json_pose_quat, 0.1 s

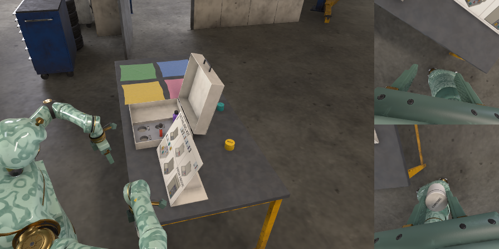R 371 -190 190, -1 0 -100, -20 -98 1, 41. L 403 230 214, 18 0 -98, -1 -100 0, 79. Base. Camera 169 -777 1160, 45 65 -61, 83 -56 1
{"right": {"position": [0.371, -0.190, 0.190], "rotation": [0.003, 0.995, -0.101, -0.005], "gripper": 0.041}, "left": {"position": [0.403, 0.230, 0.214], "rotation": [0.001, 0.996, -0.006, 0.091], "gripper": 0.079}, "base": [0.000, 0.000, 0.000]}

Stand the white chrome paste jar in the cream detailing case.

{"right": {"position": [0.372, -0.189, 0.190], "gripper": 0.036}, "left": {"position": [0.403, 0.231, 0.214], "rotation": [0.002, 0.996, -0.007, 0.091]}, "base": [0.010, 0.028, -0.014]}
